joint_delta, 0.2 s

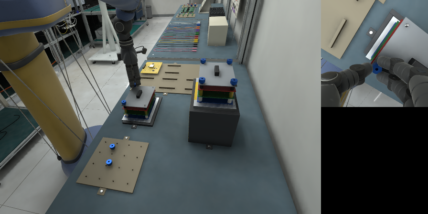R joints 77 53 -110 129 -71 -25 -119, 483 -266 106, 0 0 -100, 22 -97 0, 6, tips 0 -15 176, 15 14 178, -15 14 178. Torso joints 895. Base. Camera 570 -1029 538, 3 78 -62, 99 -10 -7

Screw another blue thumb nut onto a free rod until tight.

R498500505498497502733494t500508497i500495498m500495498 B500500500
